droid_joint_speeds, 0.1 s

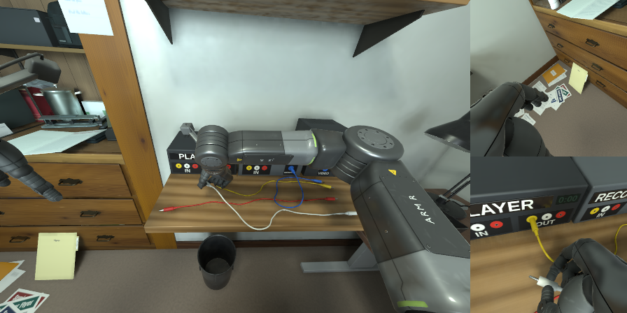R joints 117 31 -98 103 -105 88 -44, 559 -91 56, 17 40 -90, 56 -79 -24, 0, tips 17 36 106, 19 57 108, 6 45 63, -10 43 55, -22 42 51. L joints 153 41 -113 111 -85 102 -58, 468 226 204, 15 -9 -98, -50 -86 0, 96, tips 15 12 123, 21 -106 124, 4 -106 125, -13 -107 122, -28 -104 102. Torso joints 181. Base. Head -20 22. Camera 167 -31 406, 80 -31 -51, -33 -94 6

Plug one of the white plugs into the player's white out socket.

[-0.05, 0.06, 0.02, -0.16, 0.09, 0.06, 0.15, 1.00, -0.011, 0.002, -0.007, 0.000, 0.000, 0.000, 0.000, 0.000, 0.000, 0.000, 0.000, 0.000, 0.000, 0.000, 0.000, 0.00, 0.00, 0.00, 0.00, 0.00, 0.00, 0.00, 0.00, 0.000, 0.000, 0.000, 0.000, 0.000, 0.000, 0.000, 0.000, 0.000, 0.000, 0.000, 0.000, 0.000, 0.000, 0.000, 0.000, 0.000, 0.000, 0.00, 0.00, 0.00]
